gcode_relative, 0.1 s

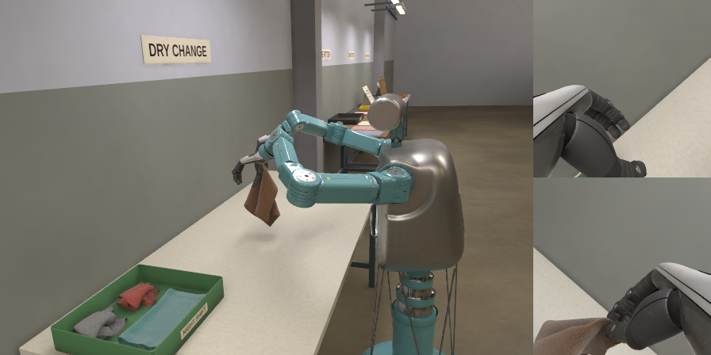R 638 -59 1148, 23 0 -97, 97 0 23, 0, tips 14 36 125, 22 51 126, 6 52 126. L 615 177 1115, 23 0 -97, -97 0 -23, 44, tips 15 -17 124, 21 -76 125, 4 -76 126. Base. Camera 9 1553 1539, 34 -90 -26, -94 -34 -5

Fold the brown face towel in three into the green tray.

T1 G91 G1 X-8.1 Y2.5 Z-5.9 A0.0 B0.2 C-0.5 S0.0
T2 G91 G1 X-3.4 Y0.4 Z-4.0 A0.6 B0.6 C0.0 S43.6
